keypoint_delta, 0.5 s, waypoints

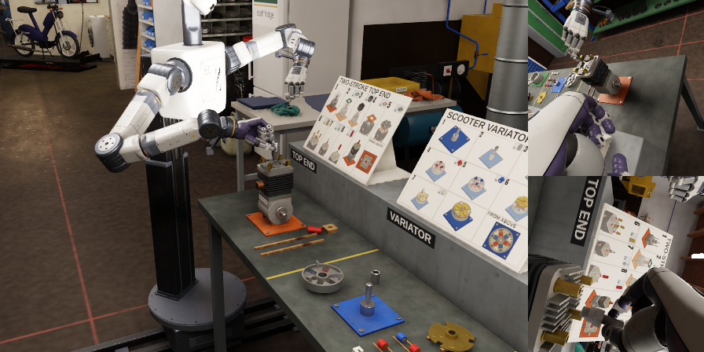R 28 512 1571, 85 43 -31, 39 -10 92, 0, tips 16 37 124, 17 58 125, 6 45 63, -10 43 56, -22 42 50. L 106 466 1998, -1 100 0, 36 0 93, 15, tips 17 -26 106, 17 -68 107, 7 -43 74, -10 -40 66, -22 -40 59. Base. Camera 787, 0 36 93, 100 1 0

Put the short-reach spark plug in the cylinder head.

R496517502513484511510484512t502516494i502484494m500500500r499500501l500500500 L500500500499500496502500504t500500500i500500500m500500500r500500500l500500500 B500500500
